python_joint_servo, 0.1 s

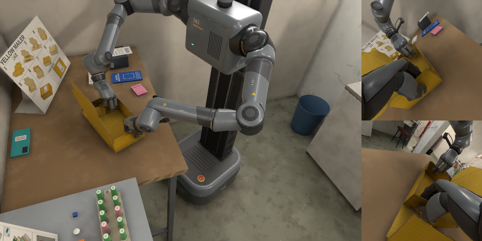R joints 41 75 -60 108 107 -46 -63, 506 -224 842, 10 0 -100, 7 100 1, 1, tips 18 42 119, 25 58 122, 6 61 121, -13 40 61. L joints 52 47 -67 103 87 -46 -42, 520 2 849, 10 -8 -99, 7 100 -7, 7, tips 18 -40 122, 25 -64 124, 6 -63 124, -14 -43 57. Torso joints 673. Base. Camera 908 673 1743, -48 -49 -72, -75 66 5
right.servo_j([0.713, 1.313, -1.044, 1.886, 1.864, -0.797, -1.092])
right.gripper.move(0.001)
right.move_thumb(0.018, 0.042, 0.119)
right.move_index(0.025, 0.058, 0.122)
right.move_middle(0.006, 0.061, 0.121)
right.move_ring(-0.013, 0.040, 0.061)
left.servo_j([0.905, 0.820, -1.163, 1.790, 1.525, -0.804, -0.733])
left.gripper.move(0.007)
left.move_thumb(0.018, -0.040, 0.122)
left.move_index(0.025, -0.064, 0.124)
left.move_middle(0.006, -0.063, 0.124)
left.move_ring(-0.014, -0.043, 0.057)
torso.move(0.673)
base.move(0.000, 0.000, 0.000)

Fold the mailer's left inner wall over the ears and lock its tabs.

right.servo_j([0.708, 1.305, -1.048, 1.878, 1.860, -0.793, -1.097])
right.gripper.move(0.000)
right.move_thumb(0.019, 0.050, 0.116)
right.move_index(0.025, 0.054, 0.121)
right.move_middle(0.006, 0.055, 0.120)
right.move_ring(-0.013, 0.040, 0.059)
left.servo_j([0.905, 0.819, -1.163, 1.788, 1.527, -0.804, -0.734])
left.gripper.move(0.000)
left.move_thumb(0.019, -0.054, 0.116)
left.move_index(0.024, -0.055, 0.121)
left.move_middle(0.006, -0.053, 0.120)
left.move_ring(-0.013, -0.043, 0.057)
